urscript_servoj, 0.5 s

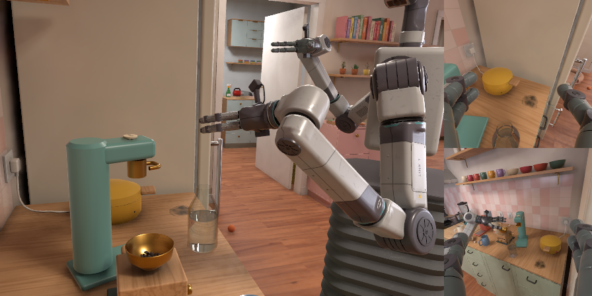R joints 36 41 -3 124 -71 63 -109, 384 -103 556, 25 97 -7, 97 -25 -6, 126, tips 0 -75 146, 12 74 147, -12 74 147. L joints -12 13 58 130 -97 79 -134, 383 442 337, 91 -32 -26, -34 -94 -4, 103, tips 0 60 146, 12 -60 147, -12 -60 147. Torso joints 393. Camera 20 1193 474, 43 -87 -23, -89 -45 4
servoj([0.6237, 0.7221, -0.0585, 2.1669, -1.2431, 1.1048, -1.9002]) # right
rq_move(0) # right
set_thumb([0.000, -0.075, 0.146]) # right
set_index([0.012, 0.074, 0.147]) # right
set_middle([-0.012, 0.074, 0.147]) # right
servoj([-0.2146, 0.2292, 1.0203, 2.2663, -1.6921, 1.3859, -2.3355]) # left
rq_move(46) # left
set_thumb([0.000, 0.060, 0.146]) # left
set_index([0.012, -0.060, 0.147]) # left
set_middle([-0.012, -0.060, 0.147]) # left
set_torso([0.393])

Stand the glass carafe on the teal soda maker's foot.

servoj([0.6211, 0.7207, -0.0593, 2.1663, -1.2443, 1.1041, -1.9028]) # right
servoj([-0.3684, -0.0176, 0.9879, 2.2417, -1.8363, 1.2672, -2.5289]) # left
rq_move(40) # left
set_thumb([0.000, 0.062, 0.145]) # left
set_index([0.012, -0.062, 0.147]) # left
set_middle([-0.012, -0.062, 0.147]) # left
